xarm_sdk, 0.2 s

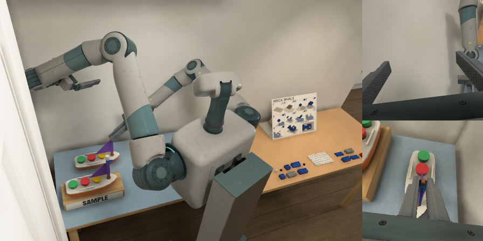R 670 57 183, 24 70 -67, 95 -32 0, 14. L 668 160 640, 31 -91 -27, -90 -18 -41, 128. Camera -400 642 1317, 54 -56 -63, -65 -75 11
right.set_servo_cartesian([670.4, 56.8, 182.7, 179.7, -48.0, 71.5])
right.set_gripper_position(92)
left.set_servo_cartesian([667.7, 160.4, 639.6, -123.9, -60.5, -131.2])
left.set_gripper_position(850)

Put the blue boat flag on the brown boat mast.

right.set_servo_cartesian([670.2, 56.6, 175.1, 179.6, -47.9, 71.4])
right.set_gripper_position(45)
